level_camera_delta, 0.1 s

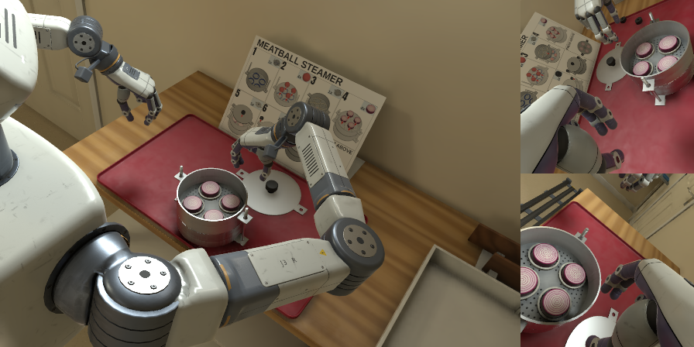R 75 790 793, 0 100 0, -82 0 58, 55, tips 15 12 124, 24 82 125, 7 82 125, -10 40 66, -22 39 60. L -202 746 891, 0 100 0, -100 0 1, 25, tips 15 -27 125, 24 -67 126, 6 -67 125, -10 -40 66, -21 -39 59. Base. Camera 952, 9 71 70, 99 -12 0

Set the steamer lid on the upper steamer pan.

R525505528500519499500t499500500i500501500m500500500r500500500l500500500 L500500500500500500501t500501500i500500500m500500500r500500499l500500500 B500500500
